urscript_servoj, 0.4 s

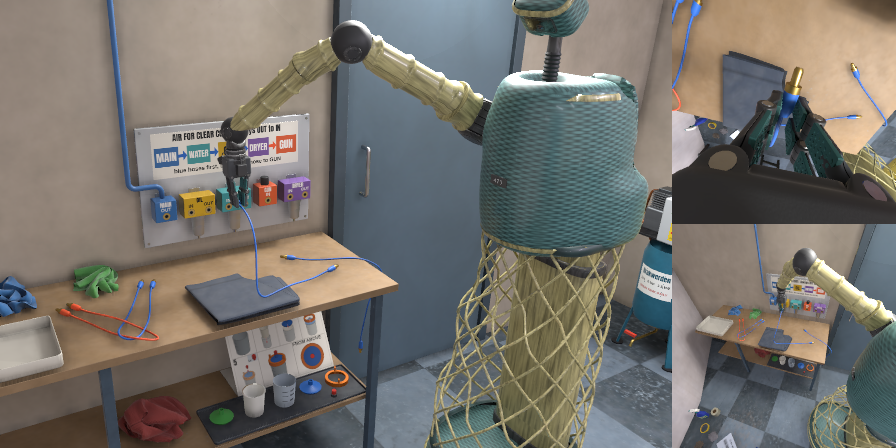R joints 122 6 -40 86 42 -52 32, 745 -604 1097, -1 4 -100, -100 0 1, 16. Torso joints 824. Base. Camera 1496 1191 1774, -50 -79 -36, -85 52 3
servoj([2.1256, 0.1094, -0.6934, 1.4956, 0.7269, -0.9030, 0.5575])
rq_move(219)
set_torso([0.824])
set_base([0.000, 0.000, 0.0000])

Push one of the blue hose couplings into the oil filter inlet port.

servoj([1.9432, 0.2023, -0.6893, 1.1603, 0.7247, -1.0068, 0.6531])
rq_move(254)
set_base([0.000, 0.000, -0.0002])
